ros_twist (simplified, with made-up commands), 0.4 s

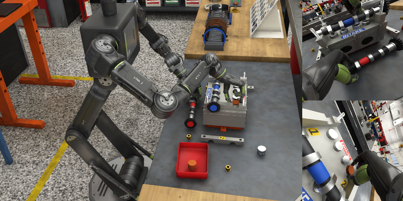R 567 -66 115, 15 -31 -94, 93 35 3, 19, tips 13 22 124, 15 69 126, 6 44 74, -10 41 65, -21 39 59. L 362 49 17, 1 -36 -93, -100 1 -2, 18, tips 15 -24 124, 15 -70 125, 7 -44 73, -10 -41 64, -22 -39 58. Base. Camera 560 -1371 1026, -23 79 -57, 97 22 -7

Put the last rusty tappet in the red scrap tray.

right_twist: {linear: {x: 0.002, y: 0.002, z: 0.019}, angular: {x: 0.00, y: 0.00, z: 0.00}}
right_gripper: {position: 0.000}
right_thumb: {thumb_x: 0.007, thumb_y: 0.068, thumb_z: -0.025}
right_index: {index_x: 0.013, index_y: -0.072, index_z: -0.029}
right_middle: {middle_x: 0.000, middle_y: 0.000, middle_z: -0.007}
right_ring: {ring_x: 0.000, ring_y: 0.000, ring_z: -0.007}
right_little: {little_x: -0.001, little_y: 0.000, little_z: -0.005}
left_twist: {linear: {x: 0.001, y: 0.000, z: 0.000}, angular: {x: 0.00, y: 0.00, z: 0.00}}
left_gripper: {position: 0.018}
left_thumb: {thumb_x: 0.000, thumb_y: 0.000, thumb_z: 0.000}
left_index: {index_x: 0.000, index_y: 0.000, index_z: 0.000}
left_middle: {middle_x: 0.000, middle_y: 0.000, middle_z: 0.000}
left_ring: {ring_x: 0.000, ring_y: 0.000, ring_z: 0.000}
left_little: {little_x: 0.000, little_y: 0.000, little_z: 0.000}
cmd_vel: {linear: {x: 0.000, y: 0.000}, angular: {z: 0.000}}
